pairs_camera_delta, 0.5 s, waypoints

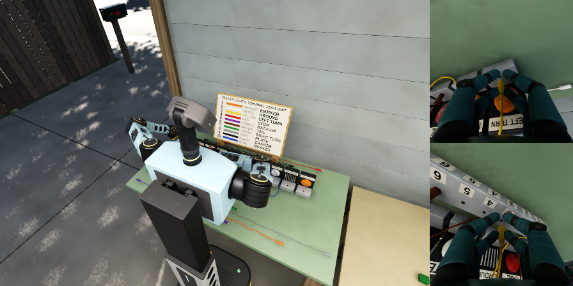R 20 180 1437, 10 49 87, -99 13 3, 4, tips 19 -10 131, 19 10 131, -19 11 131, -19 -12 132. L -224 35 1628, 33 55 77, -60 -51 62, 4, tips 19 10 131, 19 -10 131, -19 -11 132, -19 11 131. Base. Camera 1154, -9 -75 -66

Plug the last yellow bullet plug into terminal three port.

R: position x=+1 y=+2 z=+1 rotation rx=+0.1 ry=-0.1 rz=+0.0 grip=+1 thumb thumb_x=+0 thumb_y=-1 thumb_z=+0 index index_x=+0 index_y=+0 index_z=+0 middle middle_x=+0 middle_y=-25 middle_z=-14 ring ring_x=+0 ring_y=+26 ring_z=-14 | L: position x=+1 y=+1 z=+0 rotation rx=+0.0 ry=-0.1 rz=+0.1 thumb thumb_x=+0 thumb_y=+1 thumb_z=+1 index index_x=+0 index_y=-1 index_z=+0 middle middle_x=+0 middle_y=+26 middle_z=-14 ring ring_x=+0 ring_y=-24 ring_z=-13 | base forward=+0 left=+0 turn_left=+0.0
